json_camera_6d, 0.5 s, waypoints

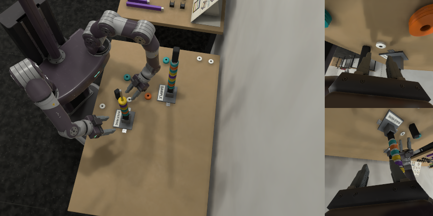R -249 79 1357, 58 -4 81, -49 -81 32, 60. L -181 -76 1656, -59 66 47, 61 74 -27, 44. Base. Camera 1568, 4 -38 -93
{"right": {"position": [-0.249, 0.079, 1.357], "rotation": [-0.643, 0.585, 0.495, -0.494, -0.810, 0.315], "gripper": 0.060}, "left": {"position": [-0.181, -0.076, 1.656], "rotation": [0.526, -0.121, 0.842, 0.610, 0.744, -0.274], "gripper": 0.044}, "base": [0.000, 0.000, 0.000]}

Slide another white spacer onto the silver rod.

{"right": {"position": [-0.249, 0.079, 1.357], "rotation": [-0.643, 0.585, 0.495, -0.494, -0.810, 0.315], "gripper": 0.060}, "left": {"position": [-0.192, -0.053, 1.688], "rotation": [0.526, -0.122, 0.842, 0.610, 0.744, -0.273], "gripper": 0.044}, "base": [0.000, 0.000, 0.000]}
